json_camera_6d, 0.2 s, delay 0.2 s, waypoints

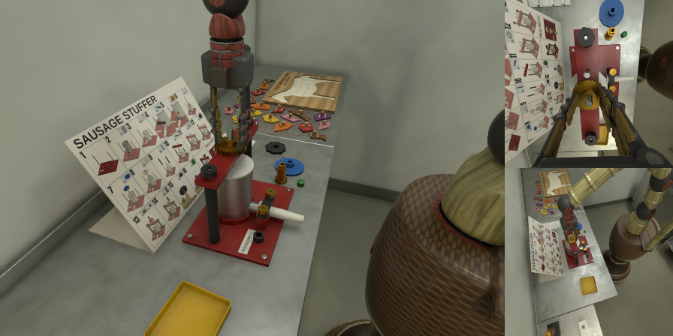R -49 -72 661, -1 81 58, 95 19 -25, 46. Camera 560, 2 -81 -58
{"arm": {"position": [-0.049, -0.072, 0.661], "rotation": [0.315, -0.547, 0.775, 0.949, 0.194, -0.249], "gripper": 0.046}}

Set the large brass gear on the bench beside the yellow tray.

{"arm": {"position": [-0.049, -0.071, 0.661], "rotation": [0.317, -0.543, 0.777, 0.948, 0.189, -0.255], "gripper": 0.018}}
